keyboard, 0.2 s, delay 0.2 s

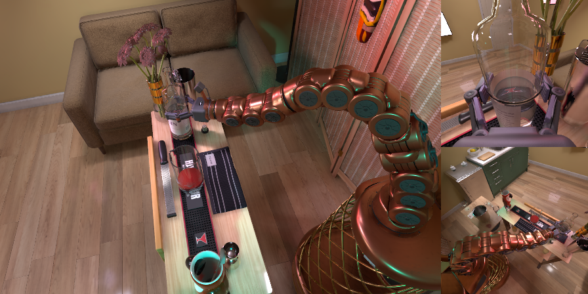R -205 685 741, -96 10 26, 26 0 97, 74. Camera 1780, -4 78 63, 100 6 0

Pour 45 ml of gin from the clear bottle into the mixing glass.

> d15 r29 s9 i4 l1 x10
